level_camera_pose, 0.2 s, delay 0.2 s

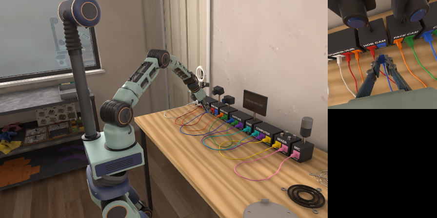R 259 617 1526, 45 86 22, 43 0 -90, 18. Base. Camera 685, -2 36 93, 100 6 0
R565654632545586522543500410018 B500500500

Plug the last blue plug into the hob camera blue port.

R570658633546586522541501409000
